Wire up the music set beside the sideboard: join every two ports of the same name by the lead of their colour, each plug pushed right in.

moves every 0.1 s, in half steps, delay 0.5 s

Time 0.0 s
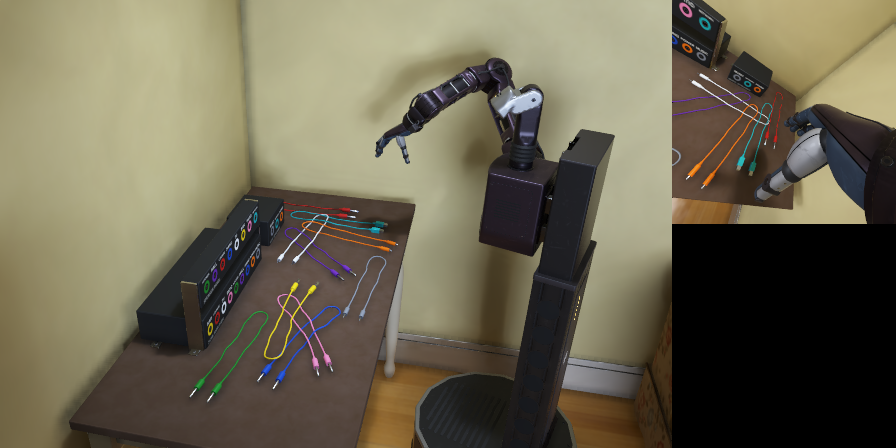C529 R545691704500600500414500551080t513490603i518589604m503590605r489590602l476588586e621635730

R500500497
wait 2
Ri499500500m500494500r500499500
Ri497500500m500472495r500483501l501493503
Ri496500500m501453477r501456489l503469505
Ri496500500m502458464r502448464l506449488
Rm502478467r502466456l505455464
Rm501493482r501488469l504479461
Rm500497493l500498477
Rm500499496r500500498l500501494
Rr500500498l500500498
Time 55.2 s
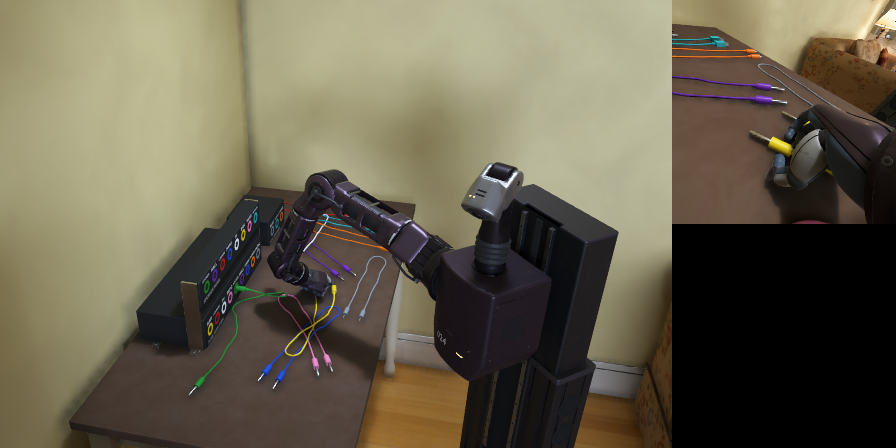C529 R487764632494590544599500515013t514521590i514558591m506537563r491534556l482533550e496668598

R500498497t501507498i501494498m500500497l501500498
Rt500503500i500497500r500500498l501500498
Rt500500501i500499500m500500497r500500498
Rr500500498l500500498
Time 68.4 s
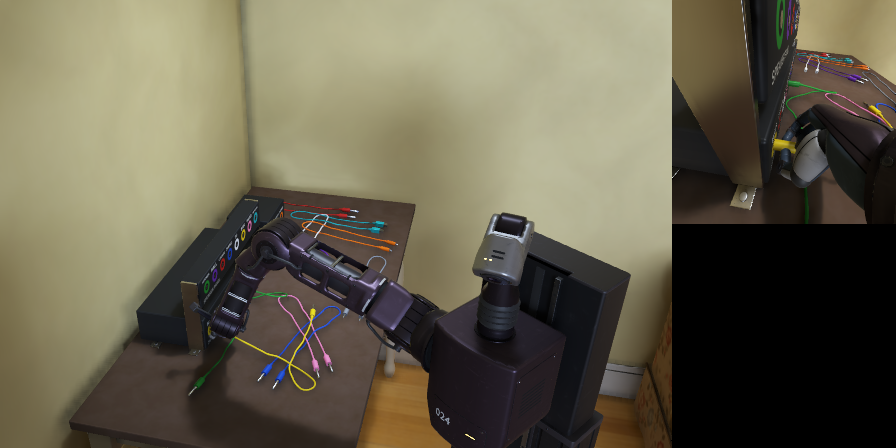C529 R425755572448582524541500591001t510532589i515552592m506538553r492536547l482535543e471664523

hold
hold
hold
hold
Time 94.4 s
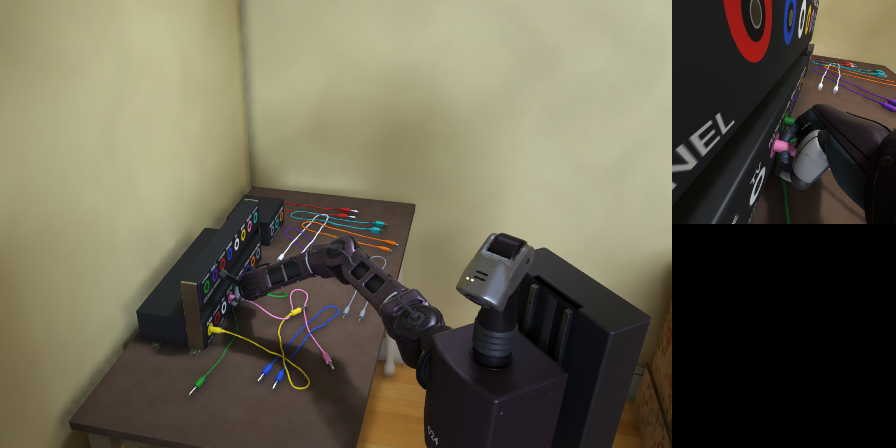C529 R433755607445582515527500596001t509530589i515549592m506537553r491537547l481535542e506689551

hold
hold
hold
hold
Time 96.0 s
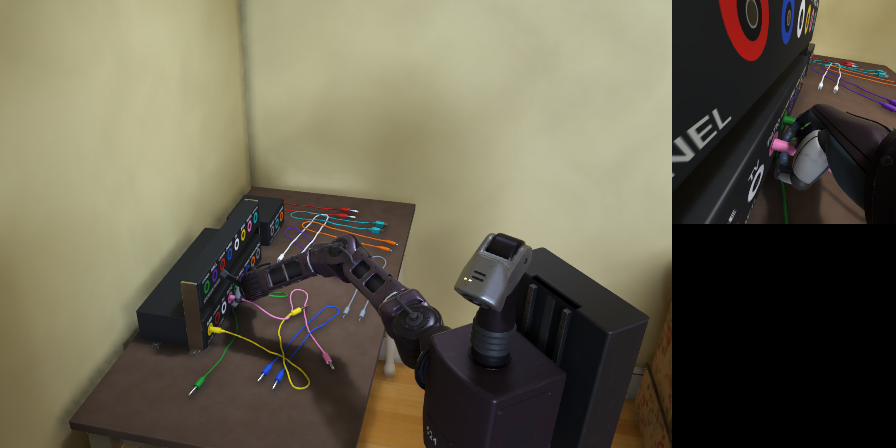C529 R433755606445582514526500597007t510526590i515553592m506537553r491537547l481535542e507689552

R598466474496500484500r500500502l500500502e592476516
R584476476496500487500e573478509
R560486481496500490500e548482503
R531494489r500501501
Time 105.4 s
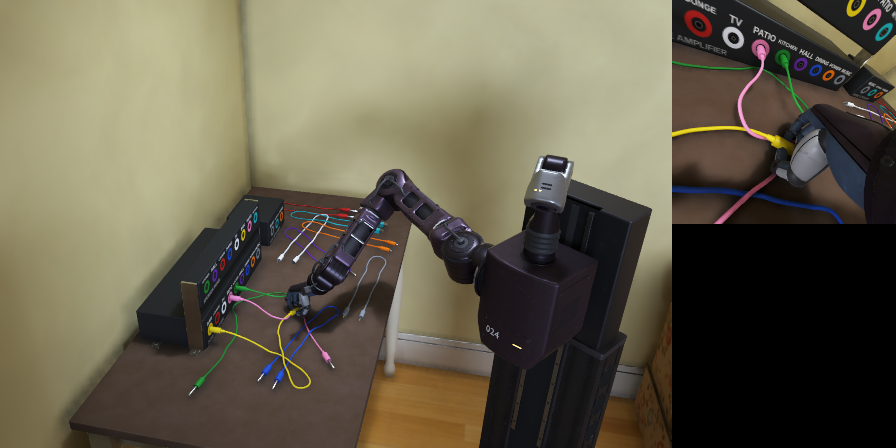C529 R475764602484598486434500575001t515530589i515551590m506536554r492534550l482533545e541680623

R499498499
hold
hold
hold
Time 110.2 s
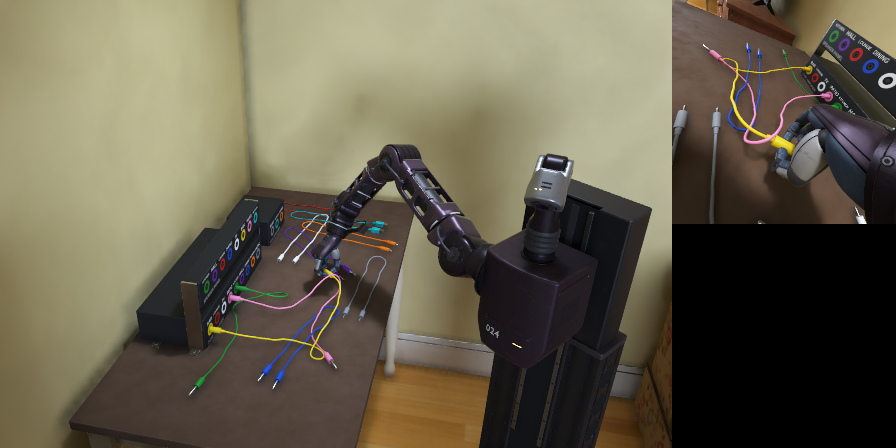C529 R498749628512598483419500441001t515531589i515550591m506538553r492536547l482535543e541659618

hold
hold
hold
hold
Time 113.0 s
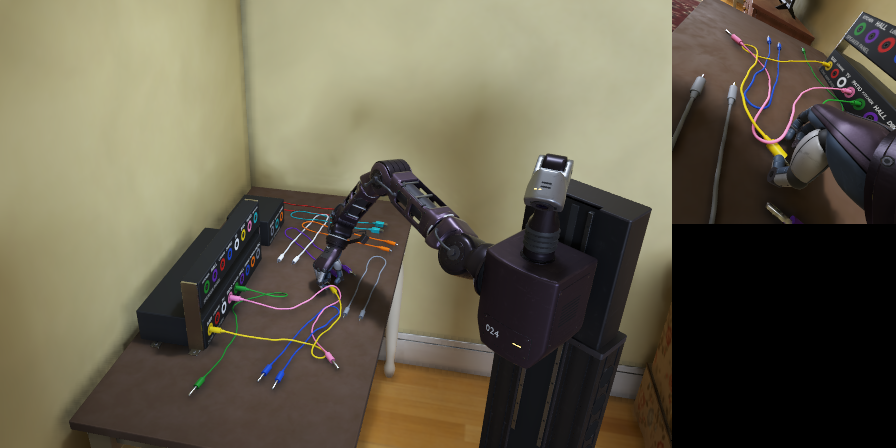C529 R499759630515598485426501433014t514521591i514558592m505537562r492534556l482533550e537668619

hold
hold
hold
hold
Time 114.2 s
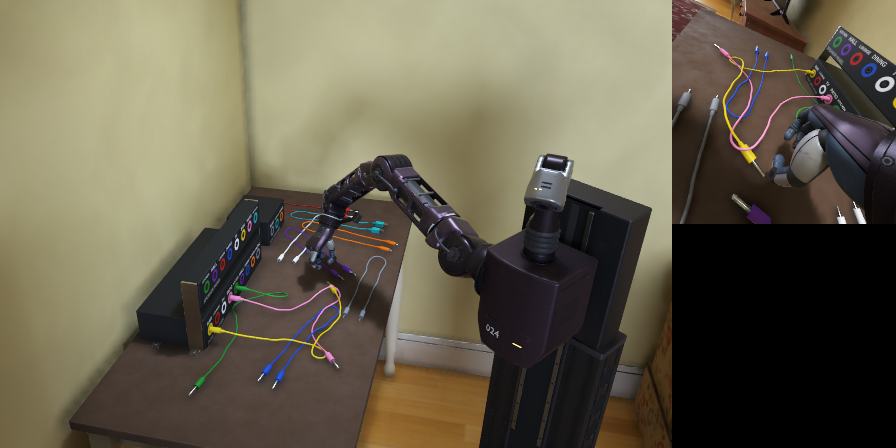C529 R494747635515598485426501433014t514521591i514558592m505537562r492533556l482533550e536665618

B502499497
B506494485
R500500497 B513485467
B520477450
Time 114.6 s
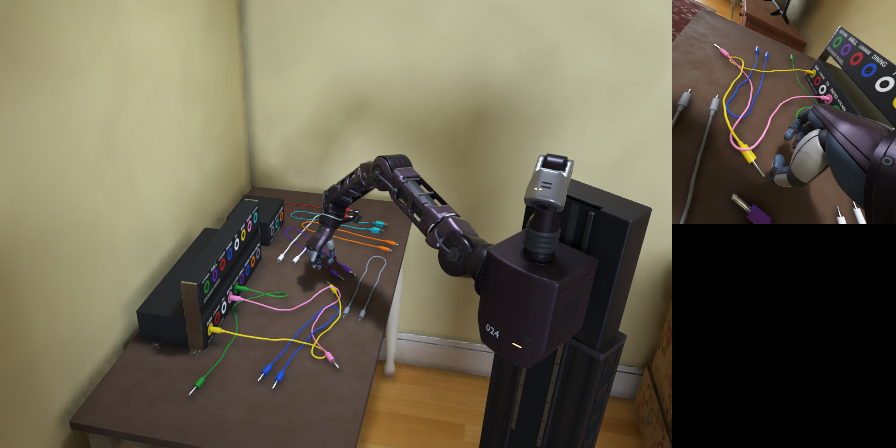C529 R494747635515598485426501433014t514521591i514558592m505537562r492533556l482533550e536665618

B524473441
B524472439
B521475446
B516482460
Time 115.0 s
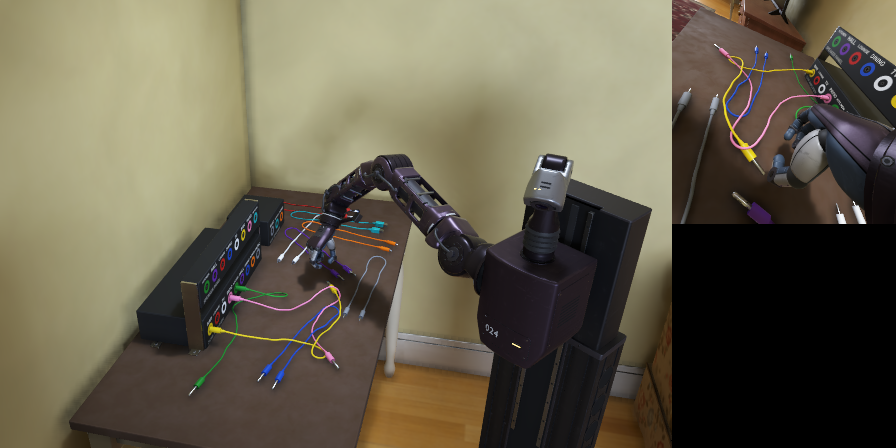C529 R495747637514598485425500434014t514521591i514558592m505537562r492533556l482533550e536665619

B509491479
hold
hold
hold
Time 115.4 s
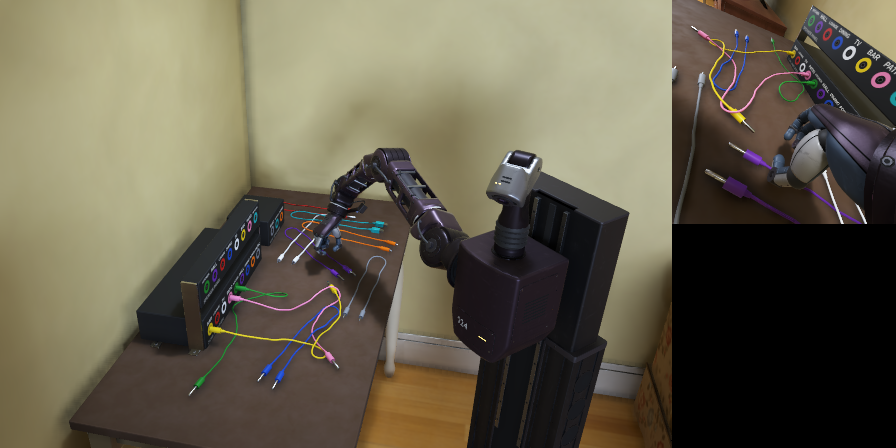C529 R498747657512598482416501446014t514521591i514558592m505537562r492533556l482533550e537666632

hold
hold
hold
hold
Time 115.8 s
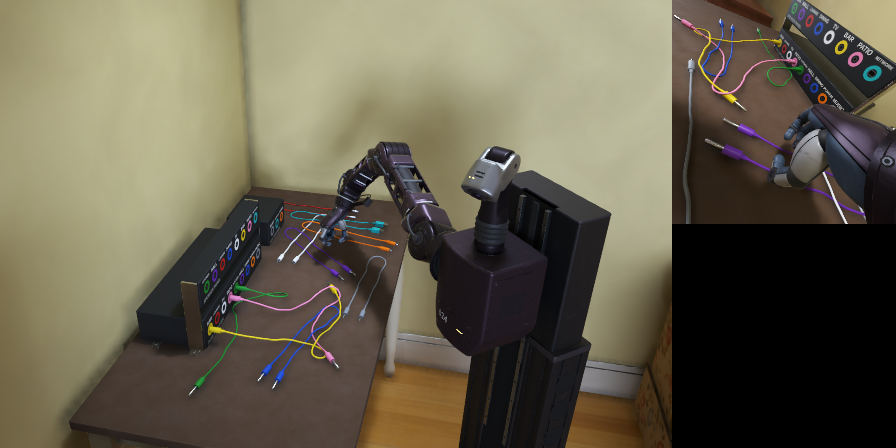C529 R502747666510598482412501453014t514521591i514558592m505537562r492533556l482533550e539665639

hold
hold
hold
hold
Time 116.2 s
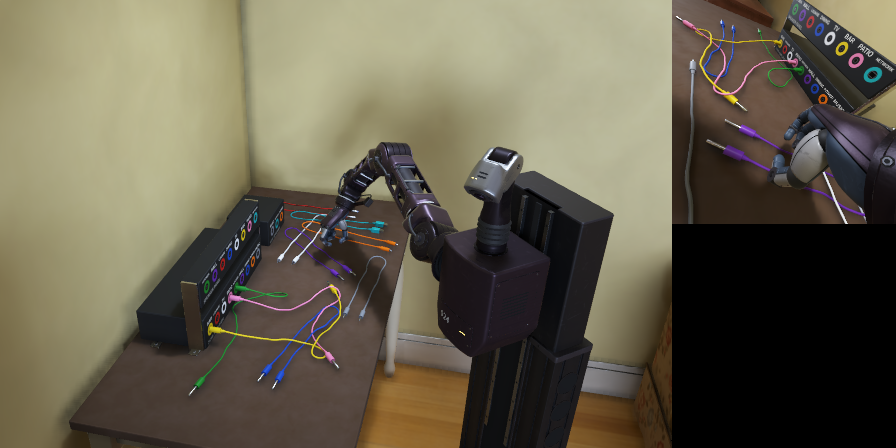C529 R502747666510598482412501453014t514521591i514558592m505537562r492533556l482533550e539666639

R493494501499508499500
R483490506496516499500
R472484511494526497500
R466482514492532497500
R463480517492536497500
R462482518490538499500
R462484518490538499500
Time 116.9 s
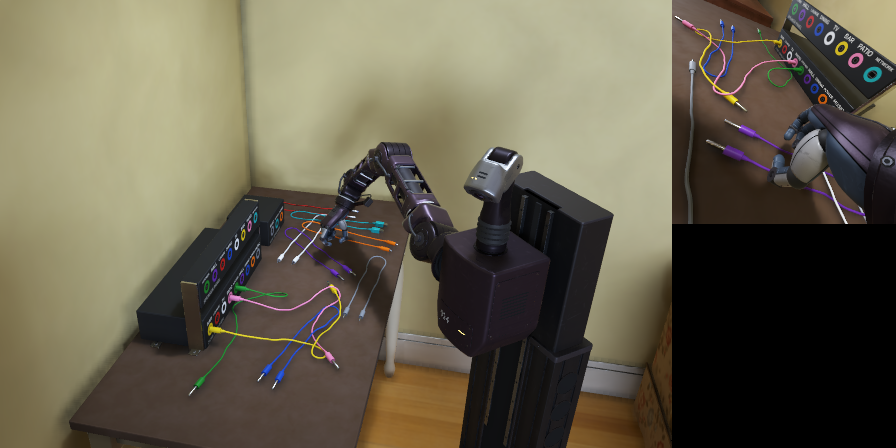C529 R502747666510598481411501454014t514521591i514558592m505537562r492533556l482533550e539665639

R462490518489538500500
R462498518489538500500
R462506518492538500500
R463512517492538500500
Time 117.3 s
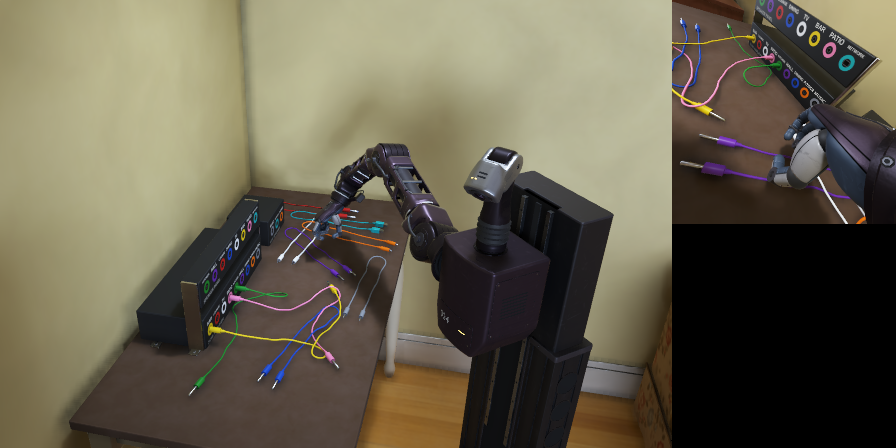C529 R496744669508596474404501472014t514521591i514558592m505537562r492533556l482533550e537666638

R462520515490538501500
R462526515491538503500
R465528515491536503500
R473522513494528503500
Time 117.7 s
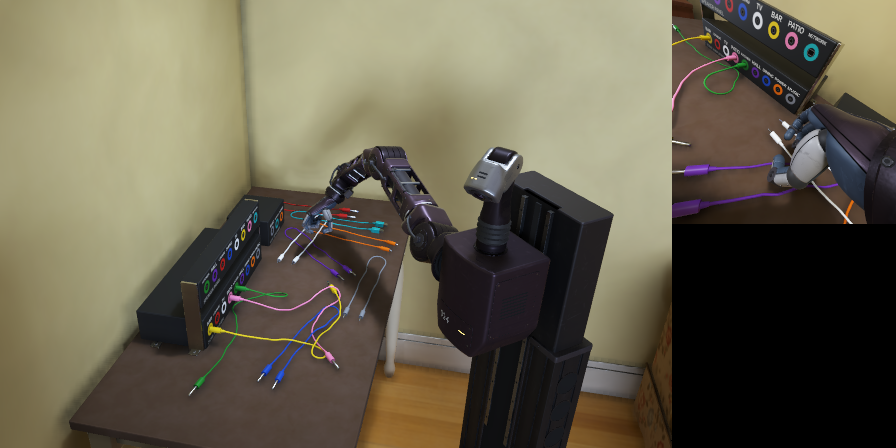C529 R488742673501594466400500498014t514521591i514558592m505537562r492533556l482533550e535669638

R482516507496520501500
R489508503499512501500
hold
hold
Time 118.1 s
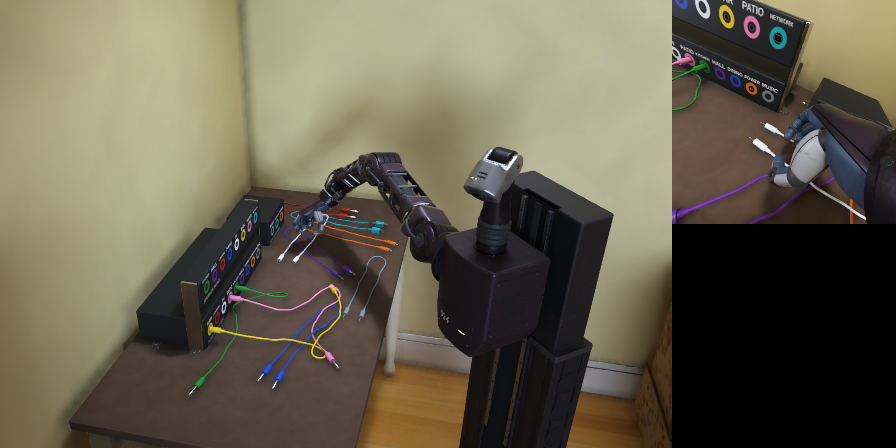C529 R480745676491591461403501523014t514521591i514558592m505537562r492533556l482533550e533673639

hold
hold
hold
hold
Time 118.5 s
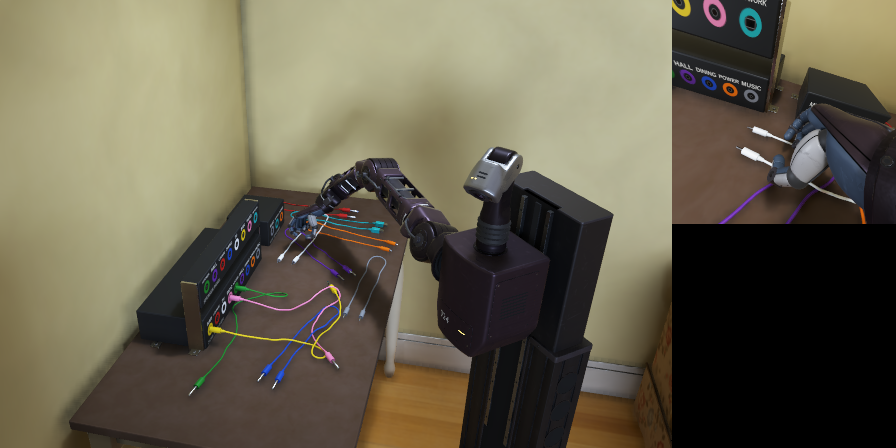C529 R476749679484590459407501538014t514521591i514558592m505537562r492533556l482533550e531677639

R501498496
hold
hold
hold
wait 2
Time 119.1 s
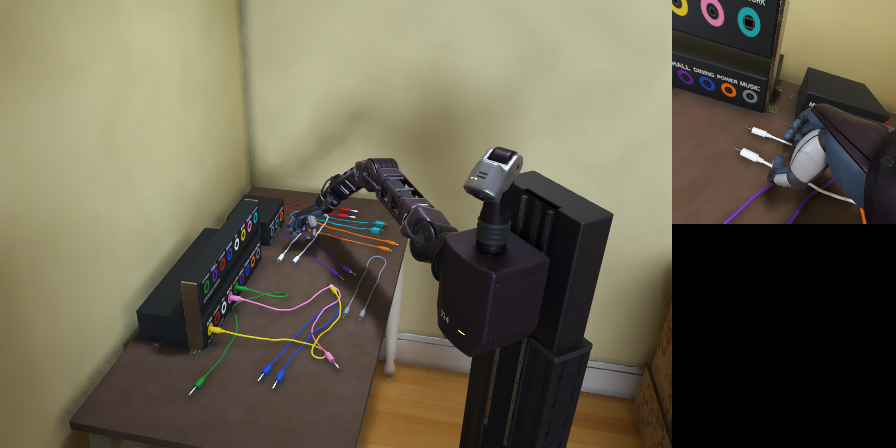C529 R476749679484590459407500538014t514521591i514558592m505537562r492533556l482533550e531677639

hold
hold
hold
hold
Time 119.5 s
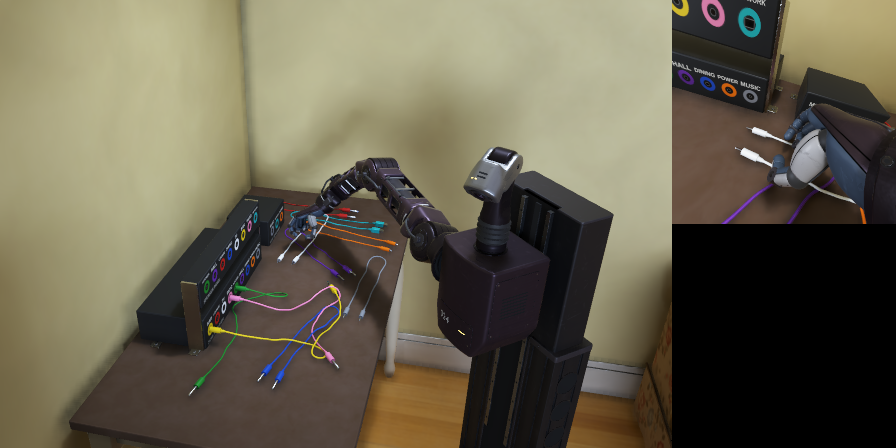C529 R476749679484590459407500538014t514521591i514558592m505537562r492533556l482533550e531676639

hold
hold
hold
hold
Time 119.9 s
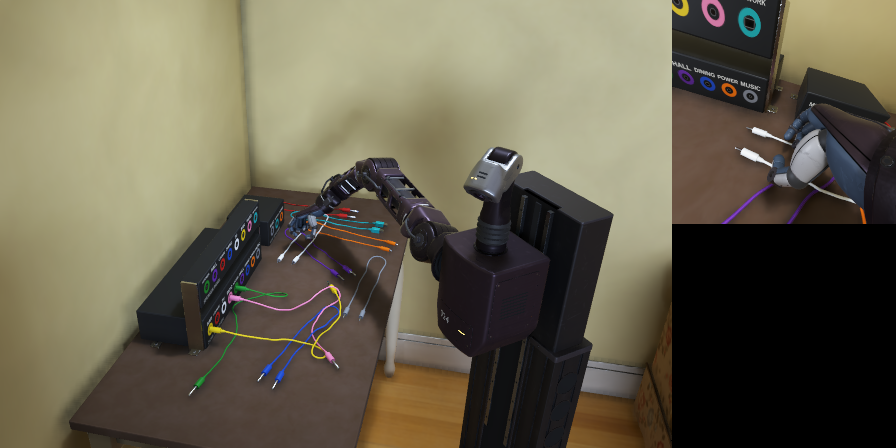C529 R476749679484590459407500538014t514521591i514558592m505537562r492533556l482533550e531676639

hold
hold
hold
hold
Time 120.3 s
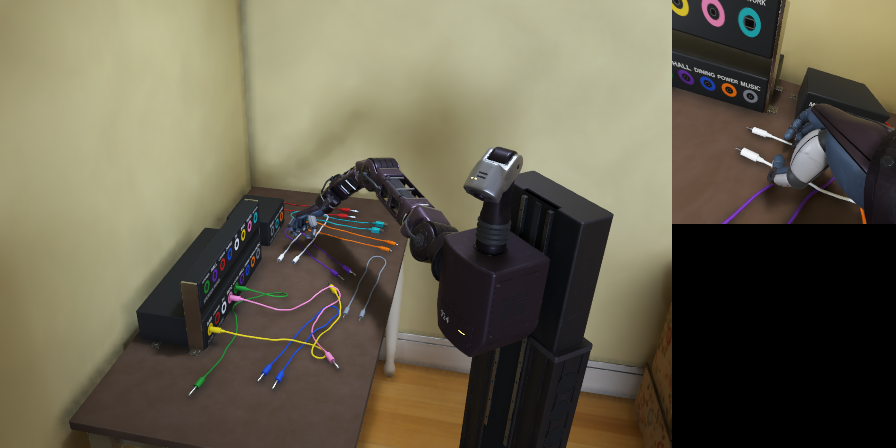C529 R476749679484590459407500538014t514521591i514558592m505537562r492533556l482533550e531676639

hold
hold
hold
R496510484
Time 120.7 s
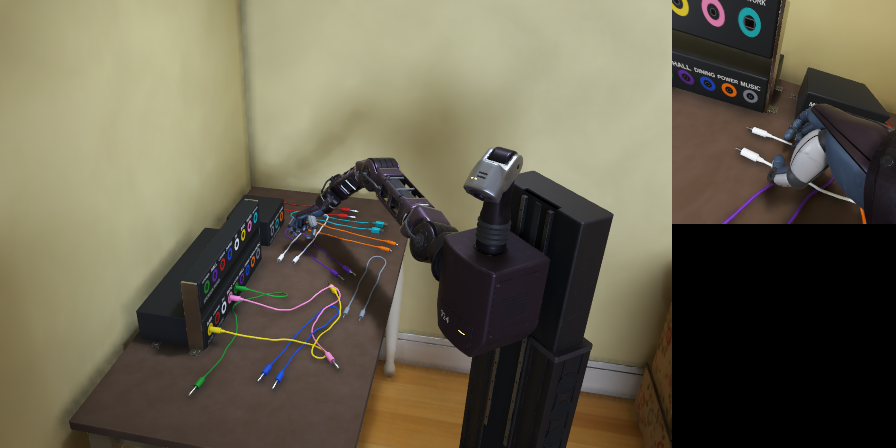C529 R476749679484590459407500538014t514521591i514558592m505537562r492533556l482533550e531676639

R490522470
R483534457
R482540453
R485544462501502501500
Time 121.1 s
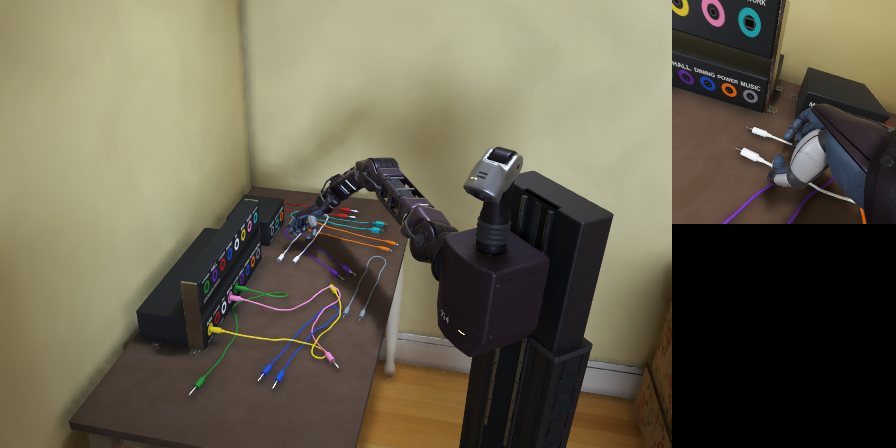C529 R476749679484590459407500538014t514521591i514558592m505537562r492533556l482533550e531676639

R492544474
R497540489
R500532494
R500520497
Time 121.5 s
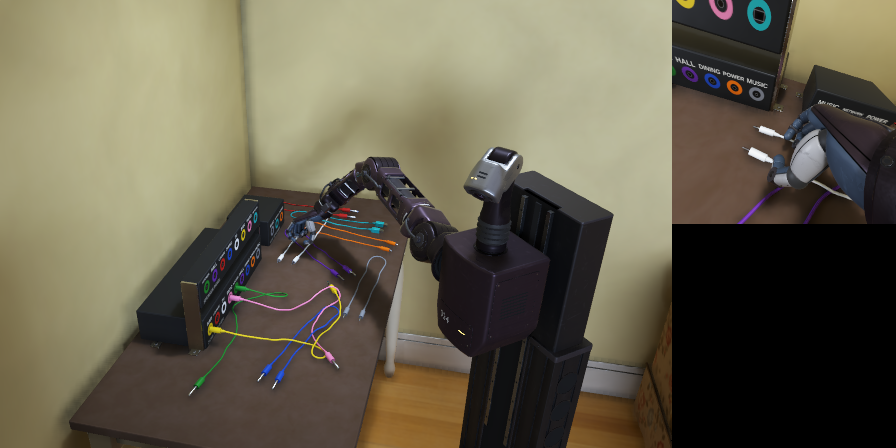C529 R474753674484590459407500538014t514521591i514558592m505537562r492533556l482533550e531676639

hold
hold
hold
hold
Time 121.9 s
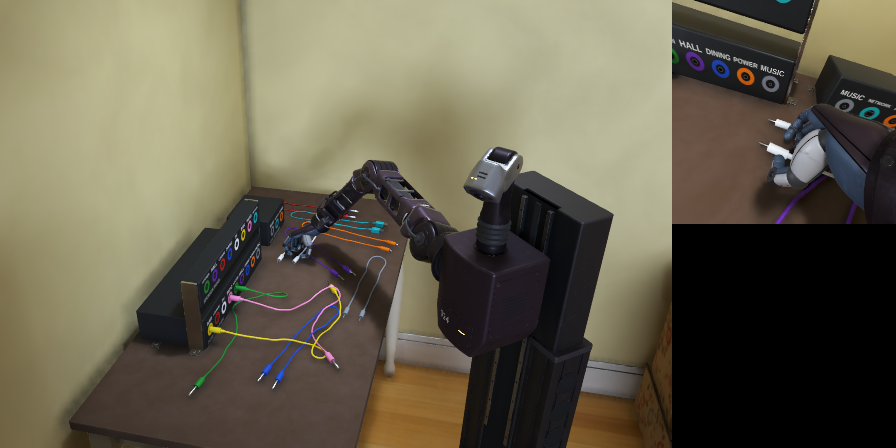C529 R472761669483590460408500539014t514521591i514558592m505537562r492533556l482533550e530679639

hold
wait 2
Rt500505500i500495500
hold
Ri500495500
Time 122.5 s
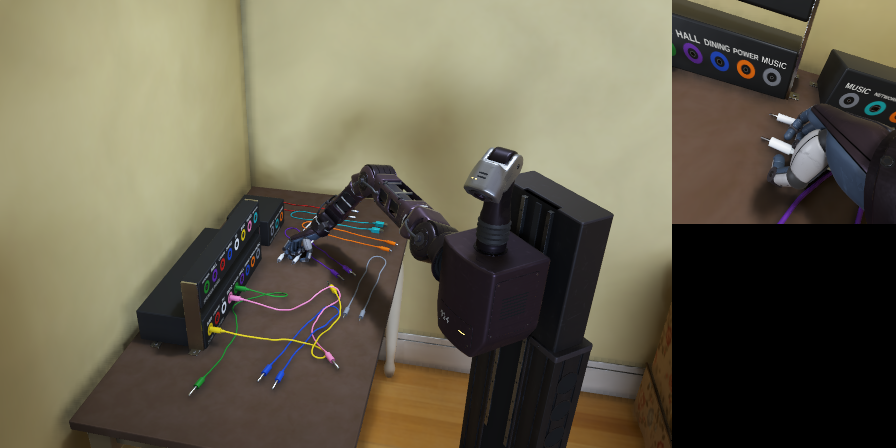C529 R472764669483590460408500539014t514521590i514558592m505537562r492533556l482533550e529681638

R499500499i501495500
Ri501495500
Ri501495500
Rt500501499i500497498r500500499
Rt501506498i501494497m500500497r500500498l500500498
Rt500504498i500496498r500500497l501500498
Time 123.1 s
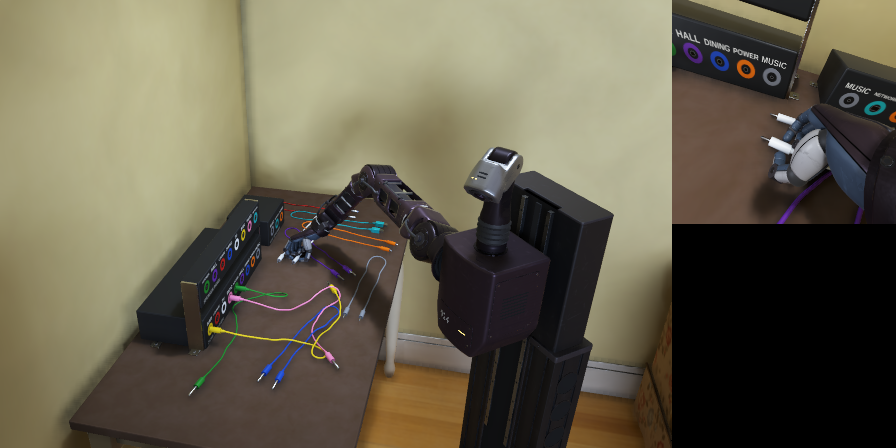C529 R472764669483590460408500539007t515525590i515554592m505537562r492533556l482533550e529681638

R501496499t500504499
R500480497t500504499m500500497r500500498l501500498
R500464497r500500498
R500454497i501496498m500500497r500500498l500500498
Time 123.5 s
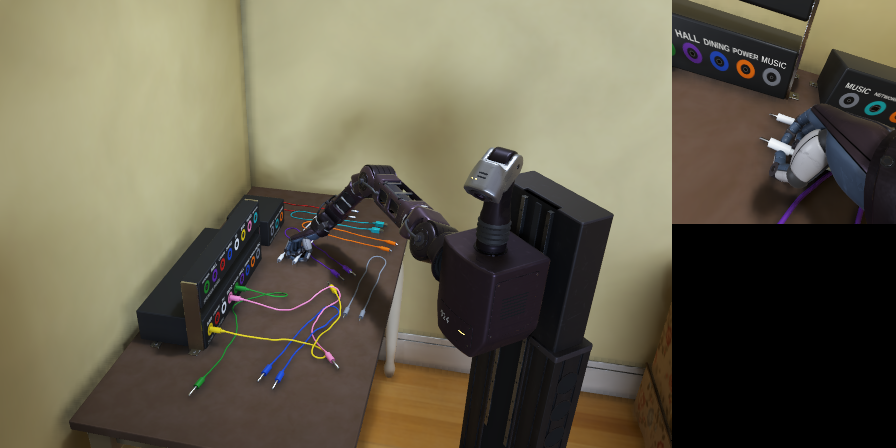C529 R472764669483590460408500539004t515526590i516549592m505537562r492533555l482533550e529681638

R501458499
R500474497t501505498m500500498r500500498l500500498
R500488497
R500498497
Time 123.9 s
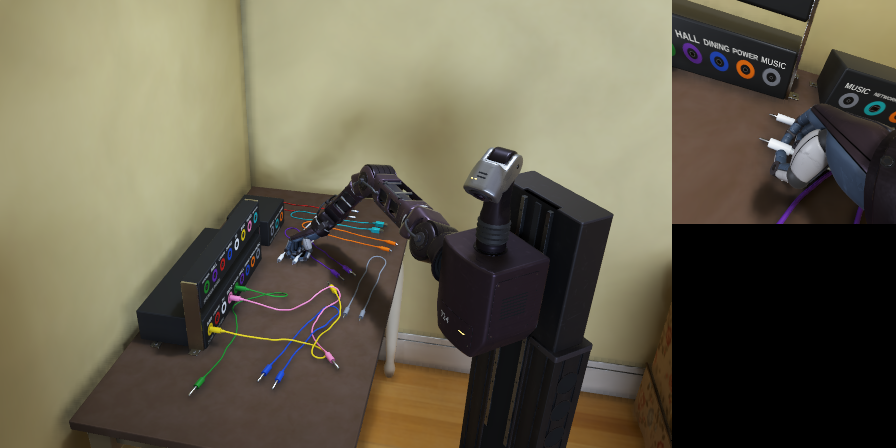C529 R472763669483590460408500539002t515527590i515548591m505537559r492533553l483533547e530681639

Ri500496499m500501498r499501499l500501499
hold
hold
hold
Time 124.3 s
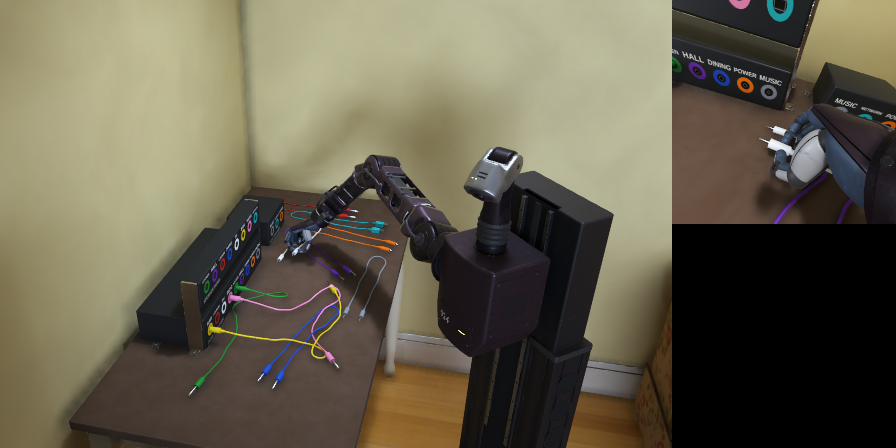C529 R472756669483590460408499539002t515527590i516547591m505537556r492533550l482533545e532675639

Rr500501499l500501500
hold
hold
hold
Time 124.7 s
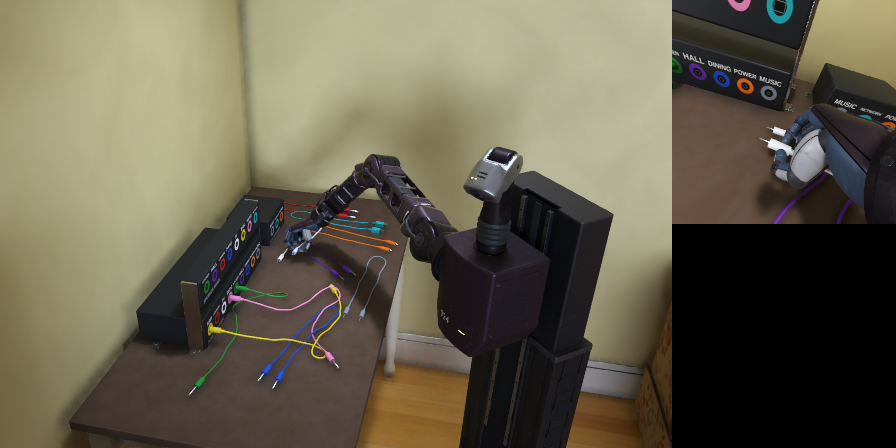C529 R472756669483590460408500539002t515528590i515548592m505538553r492534549l482534544e532674639

hold
hold
hold
hold
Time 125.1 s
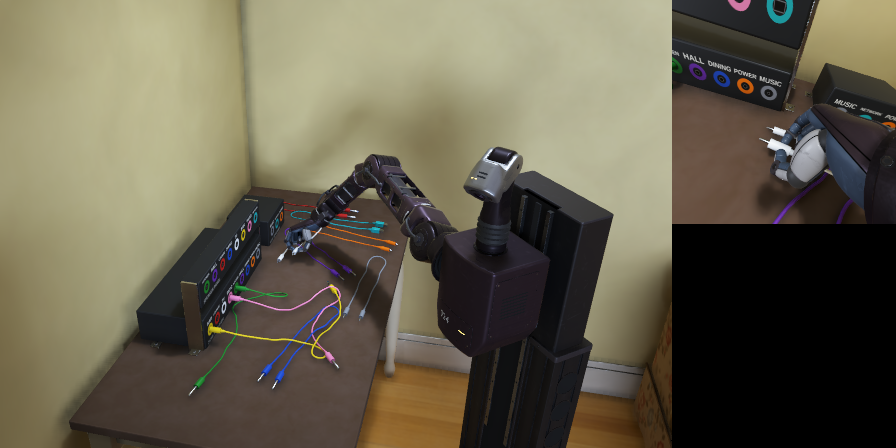C529 R472756669483590460408500539002t515528590i515548592m505538553r491535548l482535544e532674639

hold
hold
R500480497
R500462497499502499500t500506497i501493496r500501499
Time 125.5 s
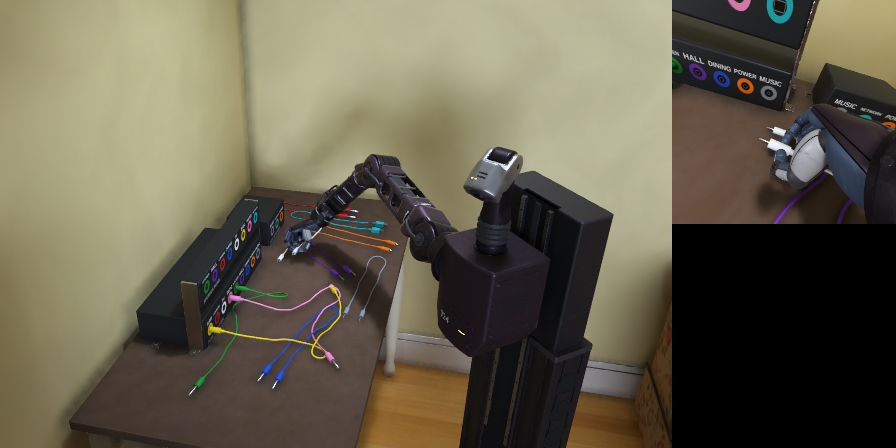C529 R472756669483590460408500539002t515528590i515548592m505538553r491535548l482535544e532674639

R501452499t500507497l500500499
R501458499t500508497i501492496
R500474497i502492496
hold
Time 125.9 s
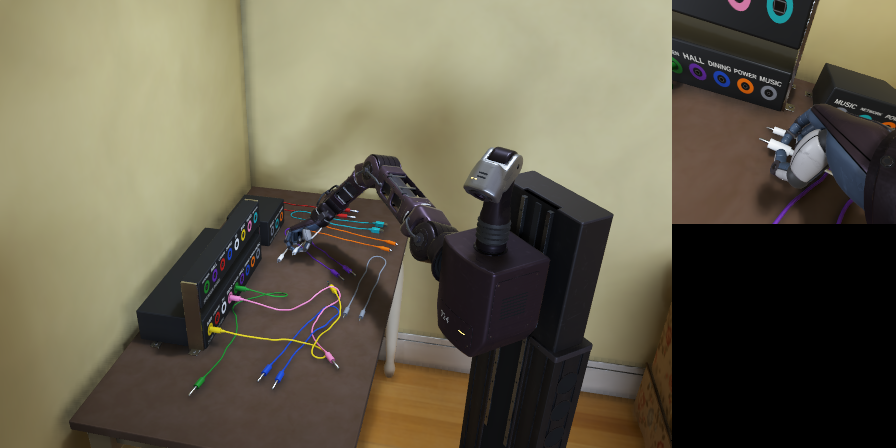C529 R472756669483590460408500539002t515528590i515548592m505538553r491535548l482535544e532674639

hold
Rt501507497i500493496
Rt501506497i499494496
Ri500494497
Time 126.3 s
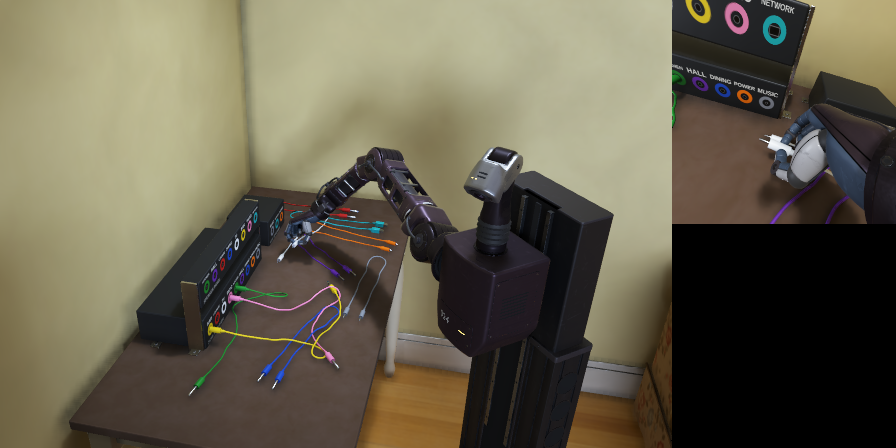C529 R472748669483590460408500540002t514528590i515547592m505538553r492536547l482535543e533669638

Ri501495497 B500502500
B503509500
Rt501505498 B507519500
Rt501506498i501494497 B512532500
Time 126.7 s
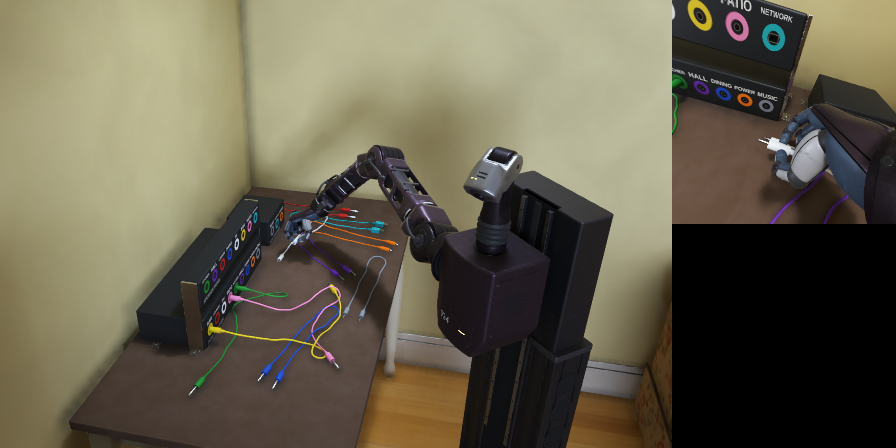C529 R472747669483590459408500540002t514528590i517547592m505538553r492536547l482535543e533668638

B516542501
B520551501
B522557501
B523562500
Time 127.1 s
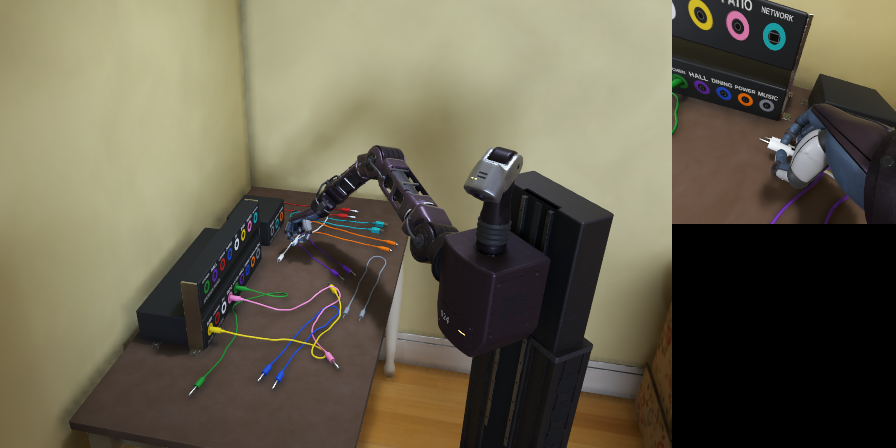C529 R472747669483590459408501539002t514528590i515547592m505538553r492536547l482535543e534668636

B524564500
B524563500
B522559501
B520555501
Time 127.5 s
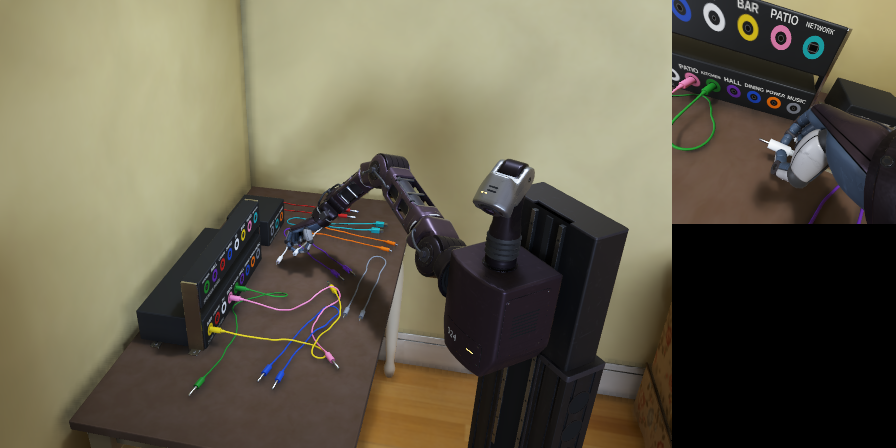C529 R473747651483590460408500539002t514528591i515547592m505538553r492536547l482535543e535667619

B518547500
B515538500
B510527500
B506516500
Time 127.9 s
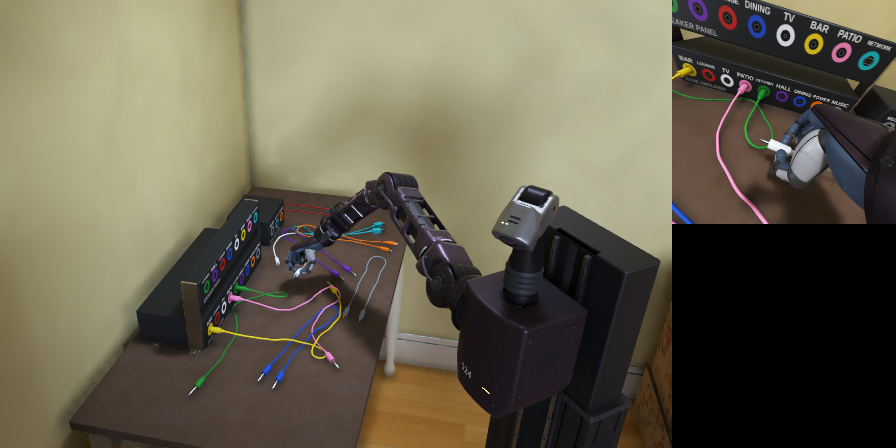C529 R476747622483590460408500539002t514528591i515547592m505538553r492536547l482535543e537668591

hold
hold
hold
hold
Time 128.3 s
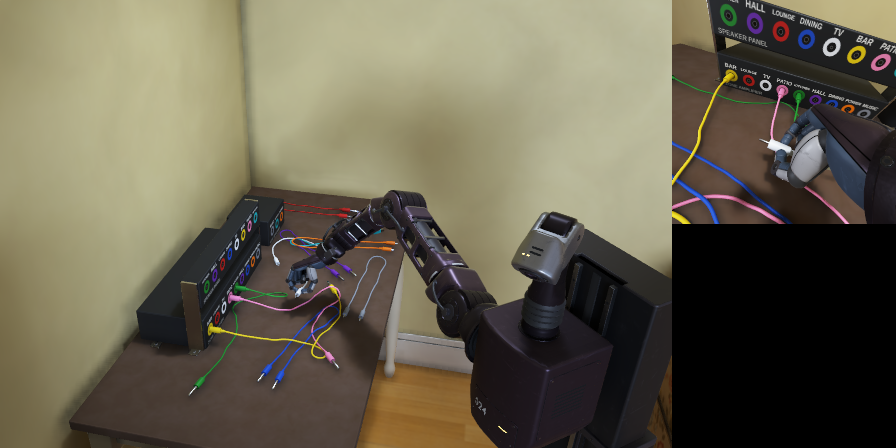C529 R478747601483590460408500539002t514528591i515547592m505538553r492536547l482535543e539668570

hold
hold
hold
hold
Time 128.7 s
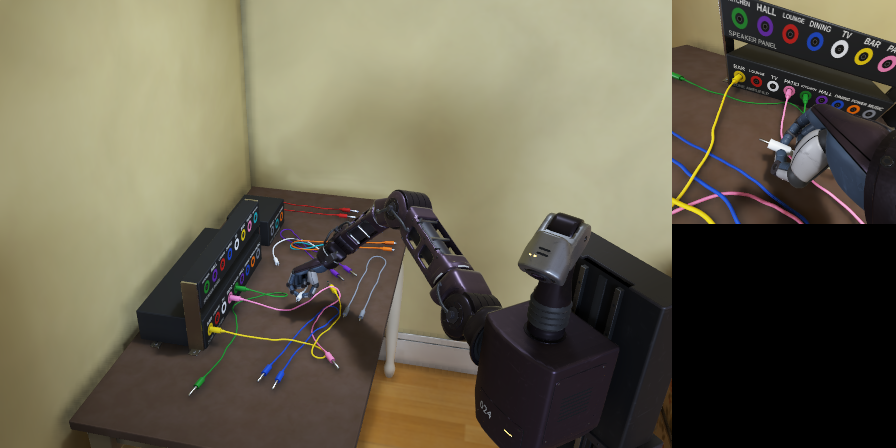C529 R478747597483590459408500539002t514528591i515547592m505538553r492536547l482535543e540666565

R499500493
hold
hold
R496500493500508500500
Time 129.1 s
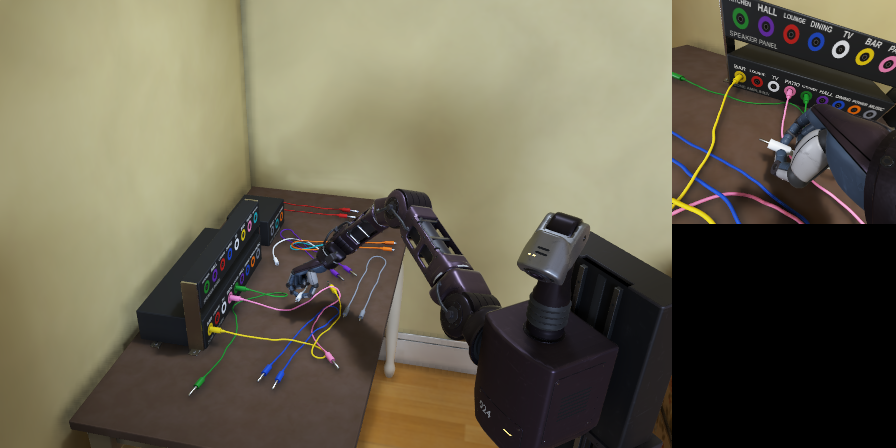C529 R478747597483590459408500539002t514528591i515547592m505538553r492536547l482535543e540666565

R490500493500516500500
R482500490500526500500
R477502489500534500500
R476502487500540500500
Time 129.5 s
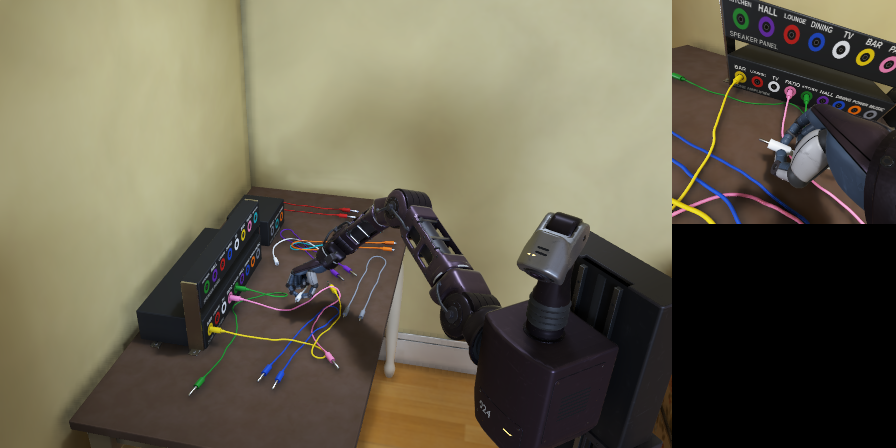C529 R478747597483590459408500539002t514528591i515547592m505538553r492536547l482535543e540665565

R476502487500540500500
R475502486500540500500
R473502487501538501500t502505498i501495498
R475502486500540500500
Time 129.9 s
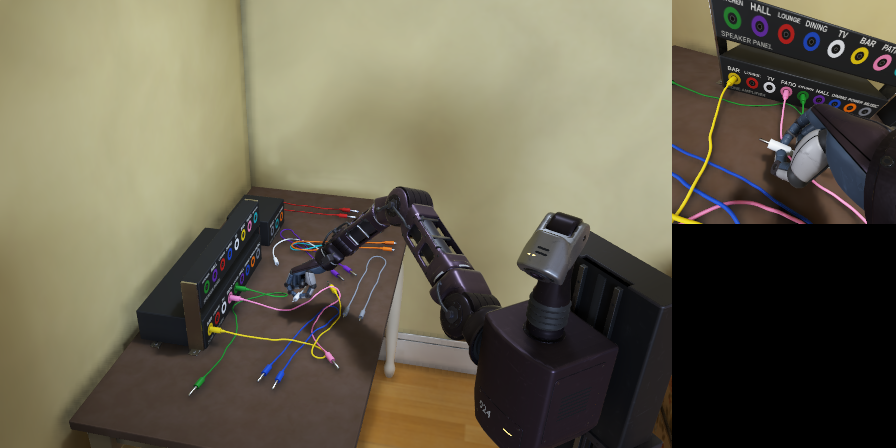C529 R476747597480590461412500547002t514528591i515547592m505538553r492536547l482535543e540664565

R476504484500540500500
R476504484500540500500
R475504486500540500500
R476504487500540500500l500500501
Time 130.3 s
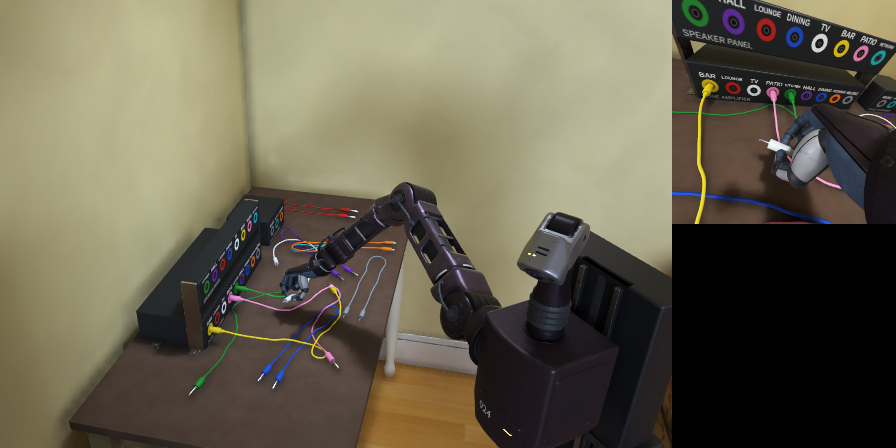C529 R471747595470590468427501569002t514528591i515547592m505538553r492536547l482535543e542662565

R475504486500540500500m500500501r500500501
R475502486501538501500
R473504487501540499500t501504498i501496498
R473504487501538499500
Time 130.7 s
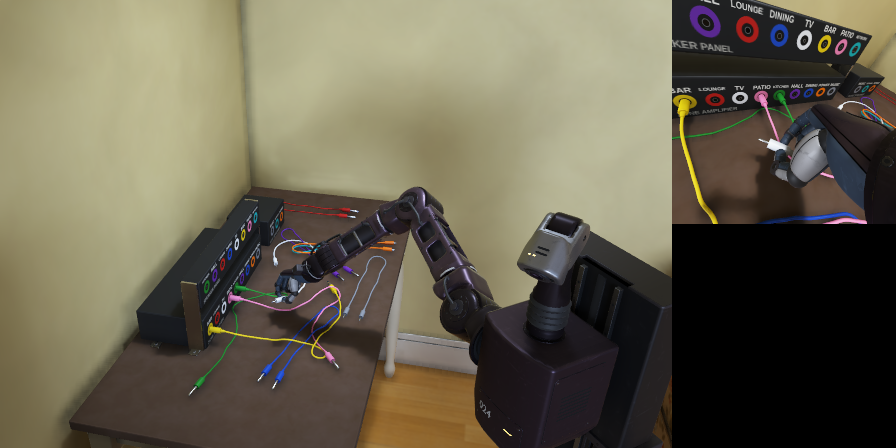C529 R466747594462590476448500585002t515528591i516547592m505538553r492536547l482535543e547668568

R473508487500538500500
R473510487501540501500
R472512489501540501500
R465516490500538500500
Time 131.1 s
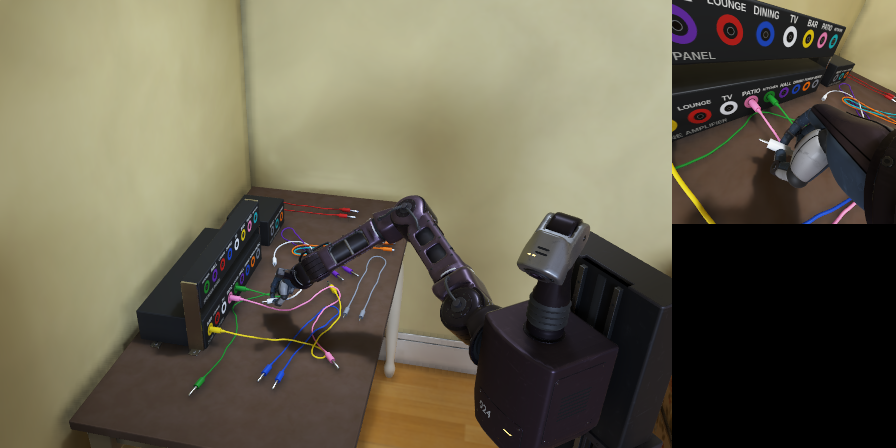C529 R460747593457589487472500596002t515528591i516547592m505538554r492536548l481535544e544674568

R458522494500532500500
R448528498500522500500
R442528504501514499500t501506497i501494496
R446526505t501507497i501493496m500500499r500500499
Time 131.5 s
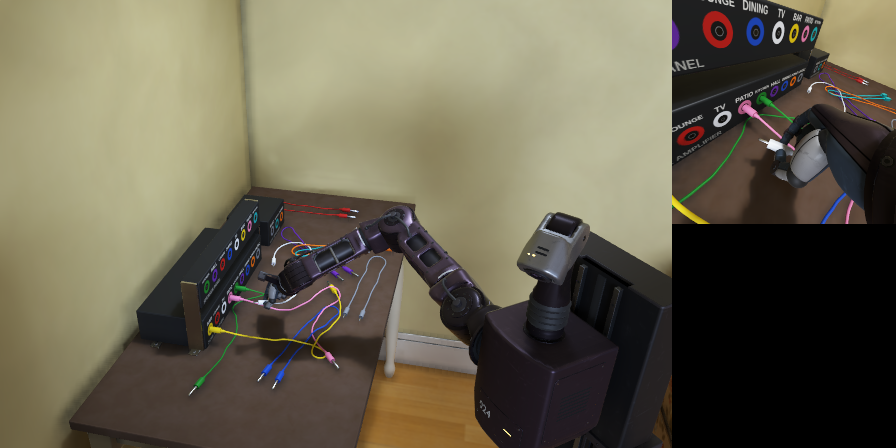C529 R455748591455589499498500600002t515528590i516547592m505538554r492536548l481535544e536680567

R458520505t501508496i501492495l501500499
R475512503t501510495i501491494
Rt501509496i501492495
R499502496t501505498i501495498r500501499
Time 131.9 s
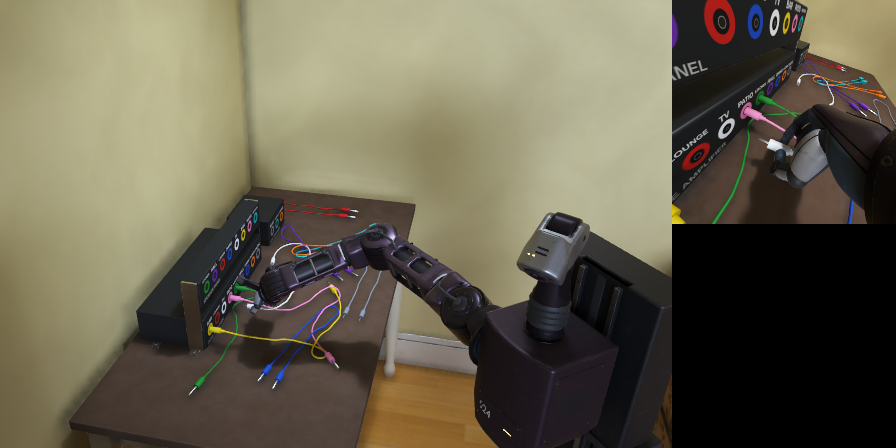C529 R447751591456589509520501598002t515528590i516547592m505538554r492536548l481535544e525689562

R501502496501500501500
Ri501495497
hold
hold
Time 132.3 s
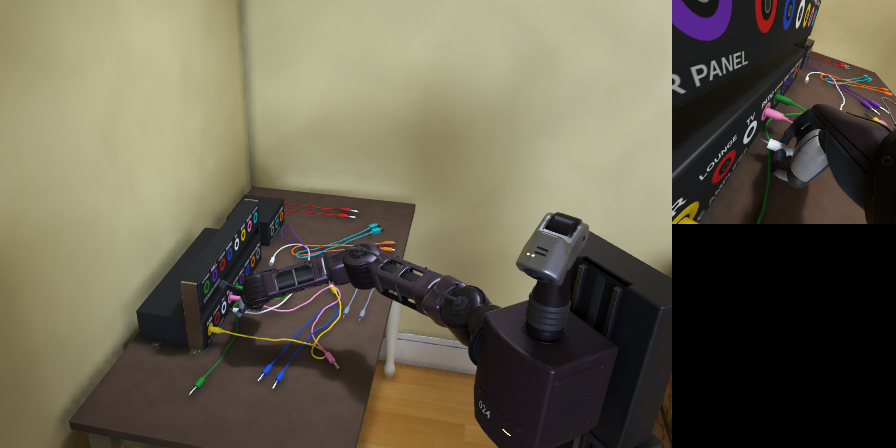C529 R439755593457590510523500597002t515528590i516547592m505538553r492536547l482535543e517697555

hold
hold
R500504494
hold
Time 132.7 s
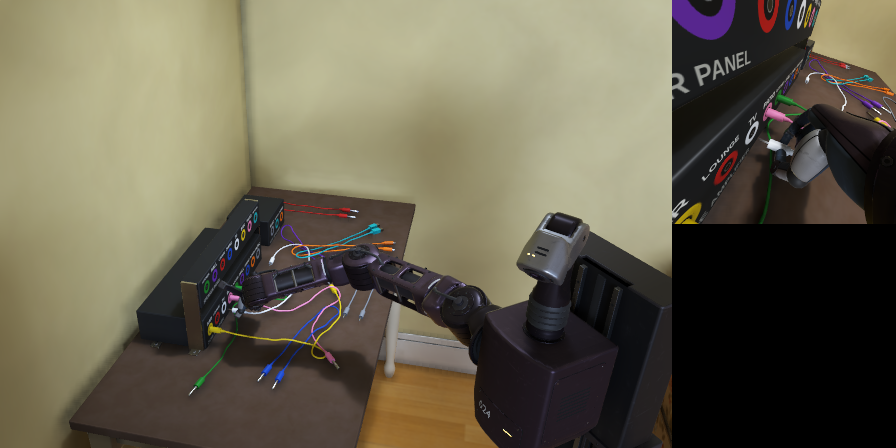C529 R438756593456589511523500597002t515528590i516547592m505538553r492536547l482535543e516697555

hold
hold
hold
hold
